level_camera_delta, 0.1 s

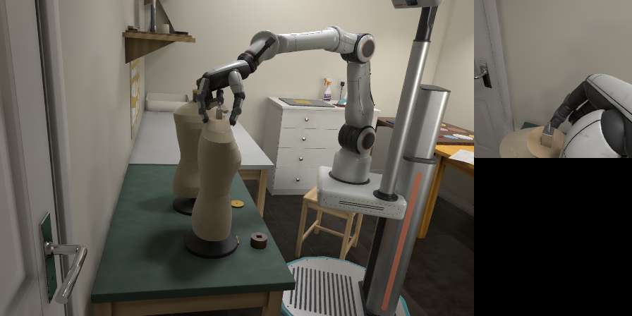R -37 209 960, 2 86 -51, -98 -7 -16, 34, tips 26 27 177, 23 101 178, 9 64 89, -15 61 80, -32 60 72. Base. Camera 608, 3 32 95, 100 -8 0

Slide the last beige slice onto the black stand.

R500501500499500500486t500511499i500489498m500500500r500500500l501500500 B500500500
